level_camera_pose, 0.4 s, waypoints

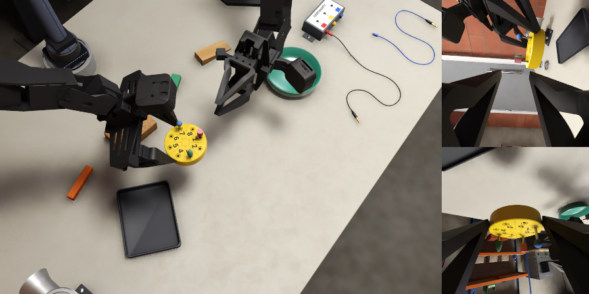R -51 659 321, 66 75 0, 4 -3 100, 65. L 30 638 379, -48 1 -88, 0 100 1, 34. Camera 807, 4 90 43, 100 -4 0
R487665330566575500504497600065 L507660345452501412500600501034

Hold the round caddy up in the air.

R486664330566575500504497600062 L507660344
